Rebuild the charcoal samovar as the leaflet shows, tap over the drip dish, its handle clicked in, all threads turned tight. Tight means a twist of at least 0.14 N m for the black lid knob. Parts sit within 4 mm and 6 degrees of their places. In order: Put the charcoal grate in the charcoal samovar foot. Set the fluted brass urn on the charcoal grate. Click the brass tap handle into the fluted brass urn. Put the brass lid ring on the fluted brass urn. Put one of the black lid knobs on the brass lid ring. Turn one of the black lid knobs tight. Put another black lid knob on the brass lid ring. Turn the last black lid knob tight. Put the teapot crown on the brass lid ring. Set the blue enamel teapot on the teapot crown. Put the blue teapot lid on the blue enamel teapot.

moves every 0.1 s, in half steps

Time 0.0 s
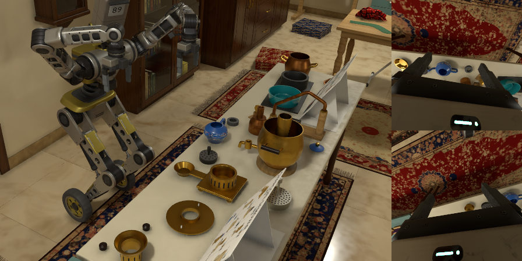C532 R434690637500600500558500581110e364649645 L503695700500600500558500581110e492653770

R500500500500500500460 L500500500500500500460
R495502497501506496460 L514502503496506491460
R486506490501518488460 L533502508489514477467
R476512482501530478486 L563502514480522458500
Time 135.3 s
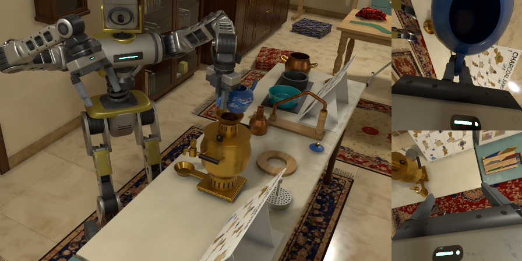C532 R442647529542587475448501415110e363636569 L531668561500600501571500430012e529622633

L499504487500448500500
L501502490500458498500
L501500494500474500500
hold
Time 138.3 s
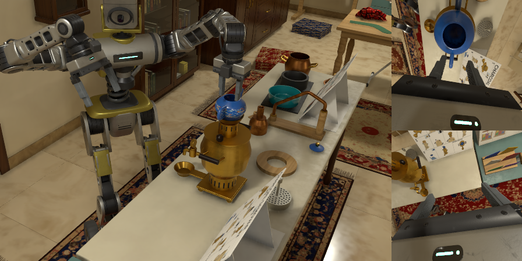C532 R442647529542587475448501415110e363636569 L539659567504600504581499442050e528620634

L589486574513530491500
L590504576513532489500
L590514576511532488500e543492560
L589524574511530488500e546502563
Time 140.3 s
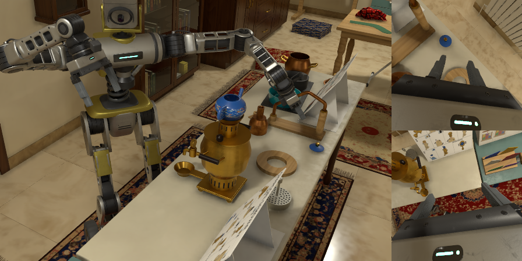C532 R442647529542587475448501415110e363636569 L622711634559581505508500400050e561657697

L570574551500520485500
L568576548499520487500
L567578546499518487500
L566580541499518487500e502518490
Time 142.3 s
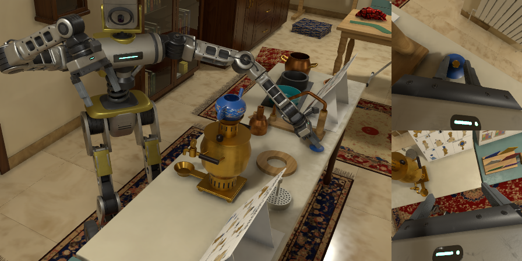C532 R442647529542587475448501415110e363637569 L653757650570570489485500401034e561676682

hold
hold
L501500502500500500466
hold
hold
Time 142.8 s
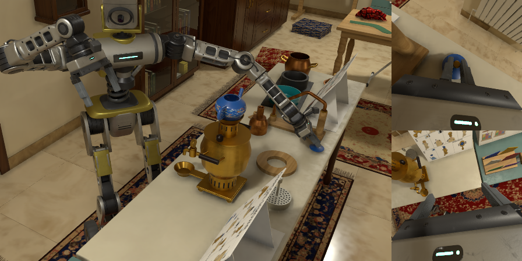C532 R442647529542587475448501415110e363637569 L653757650570570489484500401017e561677681

hold
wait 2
L495472495502502500500
L487444486502506500500
L470422472500514502500
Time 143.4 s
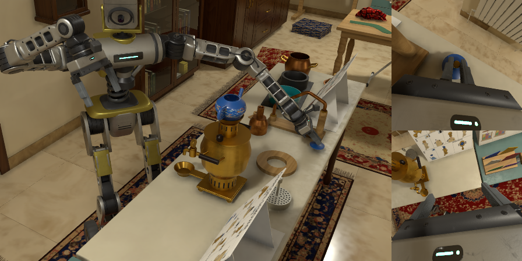C532 R442647529542587475448501415110e363637569 L652751649570571488483501402017e562672685

L454418453500522502500
L444418443500528502500
L439422437500530502500
L436426434500532502500
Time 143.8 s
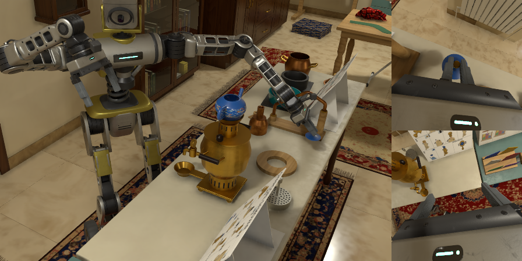C532 R442647529542587475448501415110e363637569 L641734638566571475465500406017e561664699

L436428434502532500500
L436428434502530500500
L436426434500528502500
L438424437500528500500
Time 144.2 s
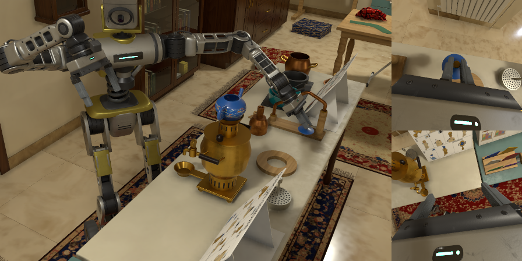C532 R442647529542587475448501415110e363637569 L629720626559572464447501415017e559662705

L439424439500528500500
L439422439498526500500
L439420441498526500500
L438420443498526500500
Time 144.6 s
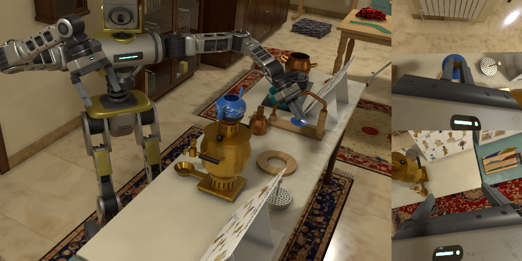C532 R442647529542587475448501415110e363637569 L615704613551571452432500427017e559661705

L438420443498526500500
L438420445500526500500
L435420447500526500500
L433420448498526500500e505476470
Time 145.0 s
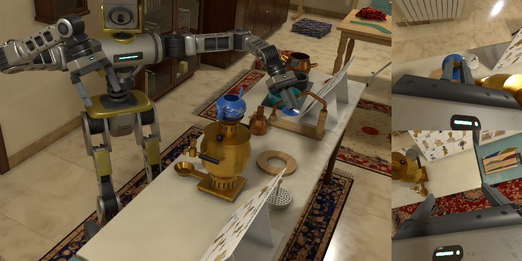C532 R442647529542587475448501415110e363637569 L600684600540571442417501444017e560659700

L432420450498526500500e505474470
L429420453498528500500e504470466
L424424456498530500500
L417428461498532500500
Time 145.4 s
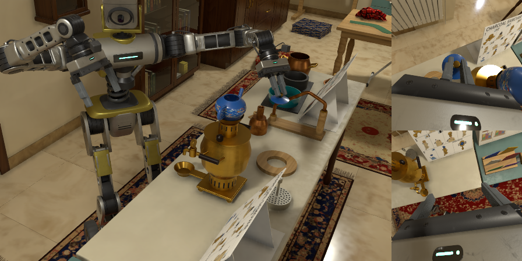C532 R442647529542587475448501415110e363637569 L584667590528570434408501462017e561653694

L409434467500534500500
L401442475500536500500
L395452484500538500500
L390464495502540500500
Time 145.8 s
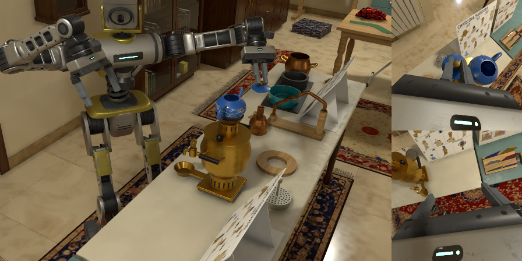C532 R442647529542587475448501415110e363637569 L563655584510570429401501488017e561648688

L388474503502542500500
L403484507502536500500
L428490507502526500500
L462496505501514502500
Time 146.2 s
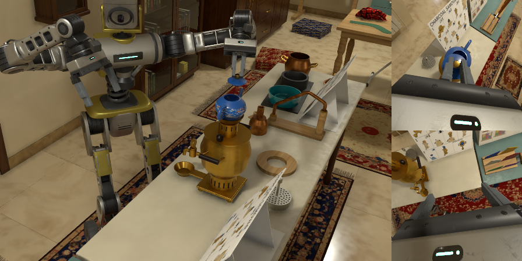C532 R442647529542587475448501415110e363637569 L543650585492571430401501513017e561646686

hold
hold
L502500500500500500500
L500500498
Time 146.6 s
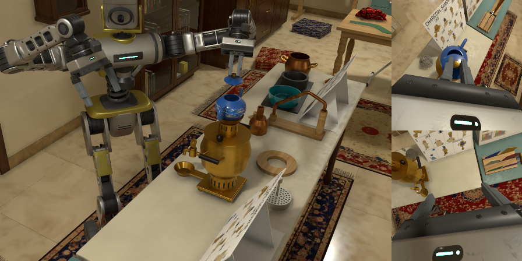C532 R442647529542587475448501415110e363637569 L542650586489571430401500516017e561646686

L498506483e500494494
L496516468e499490481
L496524458
L497528456498500501500
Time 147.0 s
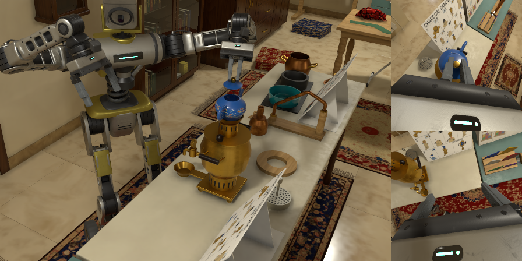C532 R442647529542587475448501415110e363637569 L541653580489571430401500516017e561645682

L498526468
L498522483
L498520493
L498522500
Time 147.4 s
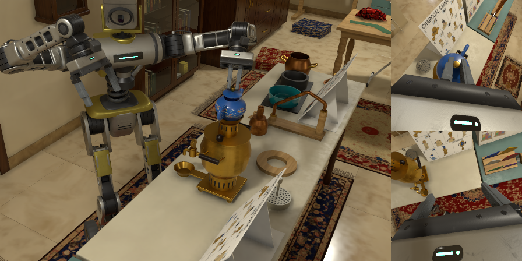C532 R442647529542587475448501415110e363637569 L540658575489570430401500516017e561646679

L500520500
L502516500
hold
hold
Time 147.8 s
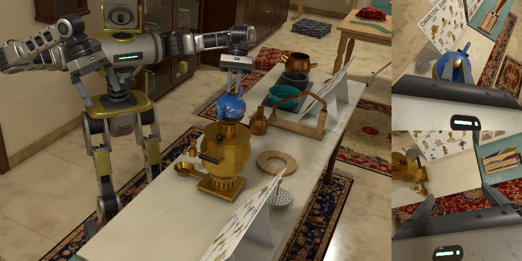C532 R442647529542587475448501415110e363637569 L540662575489570429401500516017e562647680

L500502500500500500522
hold
hold
hold
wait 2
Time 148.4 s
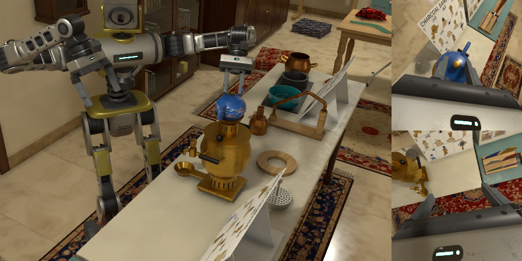C532 R442647529542587475448501415110e363637569 L540662575489570429401500515039e562647680

L500482508
L500462515500500498500
L501438513500498498500
L500422506
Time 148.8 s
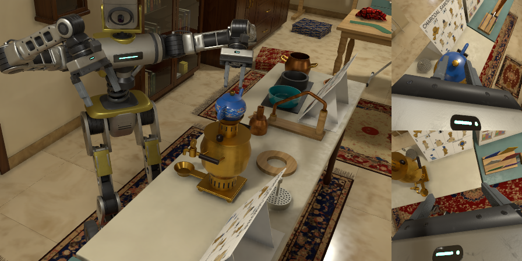C532 R442647529542587475448501415110e363637569 L541654577490570430401501515039e561645680

L499410496502498500500e488458472
L499408487502498500500e483448463
L500406485500500500500
L501408490500502500500
